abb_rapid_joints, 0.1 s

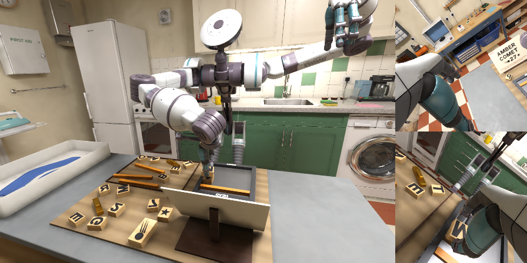R joints 114 13 -103 77 121 -101 -126, 645 39 904, -3 -2 -100, -98 -18 3, 40, tips 21 28 153, 30 87 155, 6 88 155. L joints 41 105 18 117 101 -80 32, 535 450 1346, 0 0 -100, -100 0 0, 119, tips 21 14 152, 30 -130 154, 6 -130 154. Torso joints 449. Base. Camera 1287 231 1288, -90 -31 -32, -31 95 -5
T_ROB_R: MoveAbsJ [113.9,13.0,-102.6,77.0,121.3,-101.0,-126.3], vmax, fine, tool0;
T_ROB_R: g_MoveTo 39.7;
T_ROB_R: Set_thumb [21.2,27.6,153.0];
T_ROB_R: Set_index [30.2,87.4,154.5];
T_ROB_R: Set_middle [5.6,88.0,154.6];
T_ROB_L: MoveAbsJ [41.5,105.1,18.4,117.5,100.7,-80.3,31.7], vmax, fine, tool0;
T_ROB_L: g_MoveTo 119.0;
T_ROB_L: Set_thumb [21.4,13.5,151.9];
T_ROB_L: Set_index [29.9,-129.6,153.6];
T_ROB_L: Set_middle [5.7,-130.1,154.5];
Set_torso [448.5];
Set_base [0.0,0.0,0.0];

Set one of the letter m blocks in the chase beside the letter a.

T_ROB_R: MoveAbsJ [113.0,11.5,-101.8,75.9,123.3,-97.7,-120.9], vmax, fine, tool0;
T_ROB_R: g_MoveTo 24.8;
T_ROB_R: Set_thumb [22.5,45.5,149.1];
T_ROB_R: Set_index [29.9,75.6,151.8];
T_ROB_R: Set_middle [5.6,82.5,152.4];
T_ROB_L: MoveAbsJ [41.5,105.1,18.5,117.5,100.8,-80.2,31.7], vmax, fine, tool0;
